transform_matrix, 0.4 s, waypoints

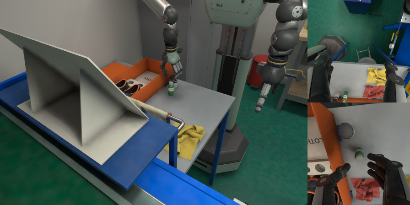R 442 -163 129, 0 0 -100, 0 100 0, 42, tips 0 -30 144, 23 30 146, 0 29 146, -23 29 146. L 521 313 215, 0 -1 -100, 100 1 0, 126, tips 0 76 145, 23 -74 147, 0 -74 147, -23 -74 147. Base. Camera 1274 372 711, -62 -49 -61, -59 80 -5
right matrix: -1.000 0.001 0.004 0.442 0.001 1.000 -0.001 -0.163 -0.004 -0.001 -1.000 0.129; gripper: 0.042; thumb: 0.000 -0.030 0.144; index: 0.023 0.030 0.146; middle: 0.000 0.029 0.146; ring: -0.023 0.029 0.146
left matrix: -0.007 1.000 -0.001 0.521 1.000 0.007 -0.011 0.313 -0.011 -0.001 -1.000 0.215; gripper: 0.126; thumb: 0.000 0.076 0.145; index: 0.023 -0.074 0.147; middle: 0.000 -0.074 0.147; ring: -0.023 -0.074 0.147
base: 0.000 0.000 0.000

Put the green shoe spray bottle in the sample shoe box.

right matrix: -1.000 0.002 0.004 0.442 0.002 1.000 0.001 -0.162 -0.004 0.001 -1.000 0.094; gripper: 0.031; thumb: 0.000 -0.028 0.145; index: 0.023 0.026 0.146; middle: 0.000 0.026 0.146; ring: -0.023 0.026 0.146
left matrix: -0.007 1.000 -0.002 0.521 1.000 0.007 -0.011 0.314 -0.011 -0.002 -1.000 0.215
